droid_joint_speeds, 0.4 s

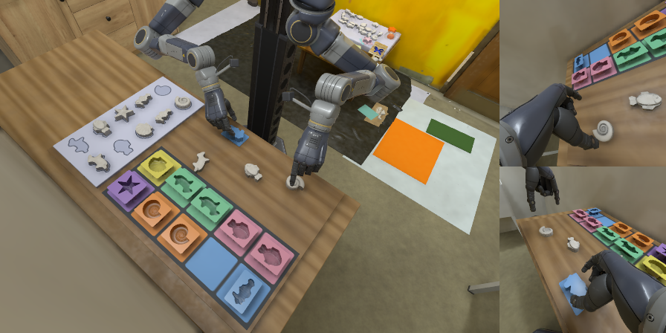R joints 17 51 -84 107 40 -61 59, 343 150 72, -28 39 -88, 82 58 0, 35, tips 15 13 124, 15 81 126, 7 44 74, -10 40 66, -21 39 59. L joints -77 -66 103 118 57 -78 26, 386 427 135, 0 0 -100, -95 -30 0, 60, tips 15 4 124, 15 -98 125, 7 -43 74, -10 -40 66, -22 -39 59. Torso joints 591. Base. Camera 820 542 783, -45 -29 -84, -62 78 6

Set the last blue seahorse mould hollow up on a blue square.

[0.08, -0.16, -0.14, -0.11, -0.13, 0.16, -0.09, 0.63, 0.000, 0.000, 0.000, 0.000, 0.000, 0.000, 0.000, 0.000, 0.000, 0.000, 0.000, 0.000, 0.000, 0.000, 0.000, 0.00, 0.00, 0.00, 0.00, 0.00, 0.00, 0.00, 0.38, 0.000, 0.000, 0.000, 0.000, 0.000, 0.000, 0.000, 0.000, 0.000, 0.000, 0.000, 0.000, 0.000, 0.000, 0.000, 0.000, 0.000, 0.000, 0.000]
